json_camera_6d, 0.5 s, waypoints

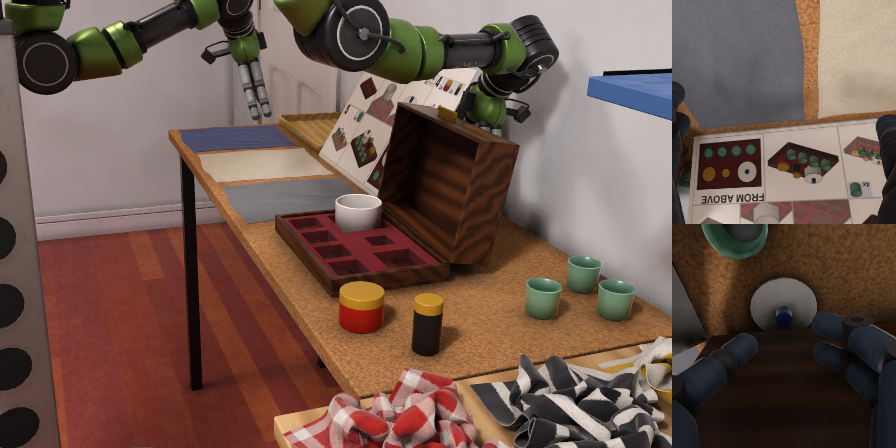R 226 -91 1309, -22 94 27, 36 34 -87, 38, tips 0 -27 144, 12 27 146, -12 27 146. L -150 -240 1506, 23 90 37, -10 -35 93, 126, tips 0 75 145, 12 -74 147, -12 -74 147. Base. Camera 1263, 3 -94 -35
{"right": {"position": [0.226, -0.091, 1.309], "rotation": [0.908, 0.096, 0.408, 0.355, 0.339, -0.871], "gripper": 0.038, "thumb": [0.000, -0.027, 0.144], "index": [0.012, 0.027, 0.146], "middle": [-0.012, 0.027, 0.146]}, "left": {"position": [-0.150, -0.240, 1.506], "rotation": [-0.968, 0.250, -0.011, -0.101, -0.351, 0.931], "gripper": 0.126, "thumb": [0.000, 0.075, 0.145], "index": [0.012, -0.074, 0.147], "middle": [-0.012, -0.074, 0.147]}, "base": [0.000, 0.000, 0.000]}

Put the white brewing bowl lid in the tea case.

{"right": {"position": [0.211, -0.043, 1.322], "rotation": [0.880, 0.189, 0.435, 0.357, 0.341, -0.870], "gripper": 0.042, "thumb": [0.000, -0.031, 0.145], "index": [0.012, 0.029, 0.146], "middle": [-0.012, 0.029, 0.146]}, "left": {"position": [-0.150, -0.240, 1.506], "rotation": [-0.968, 0.251, -0.011, -0.101, -0.352, 0.931], "gripper": 0.126, "thumb": [0.000, 0.075, 0.145], "index": [0.012, -0.074, 0.147], "middle": [-0.012, -0.074, 0.147]}, "base": [0.000, 0.000, 0.000]}
